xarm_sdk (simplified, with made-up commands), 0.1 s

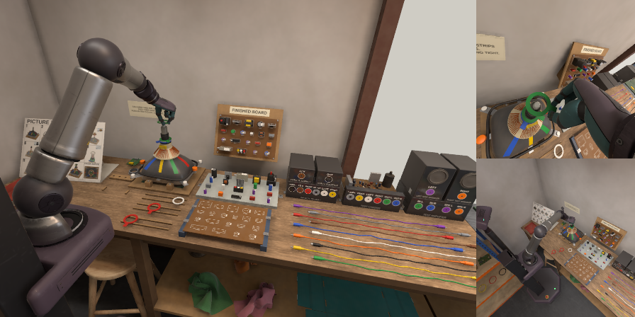R 662 -26 318, 14 12 -98, 71 -71 1, 3, tips 15 34 124, 16 58 126, 6 45 63, -10 43 56, -22 42 51. Base. Camera -336 -544 708, 87 16 -46, 20 -98 3
arm.set_servo_cartesian([662.1, -25.9, 317.8, 179.2, -10.6, 45.2])
arm.set_gripper_position(24)
arm.move_thumb(15.2, 33.5, 124.4)
arm.move_index(16.5, 57.8, 125.5)
arm.move_middle(6.5, 44.7, 62.9)
arm.move_ring(-10.0, 43.1, 55.7)
arm.move_little(-21.8, 41.6, 50.7)
base.move(0.0, 0.0, 0.0)

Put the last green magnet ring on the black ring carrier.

arm.set_servo_cartesian([663.8, -22.4, 295.7, 177.6, -7.4, 45.0])
arm.set_gripper_position(2)
arm.move_thumb(16.3, 42.9, 121.9)
arm.move_index(17.1, 48.7, 122.3)
arm.move_middle(6.4, 44.8, 62.9)
arm.move_ring(-10.1, 43.3, 55.5)
arm.move_little(-21.4, 41.6, 50.7)
base.move(0.0, -0.1, 0.0)
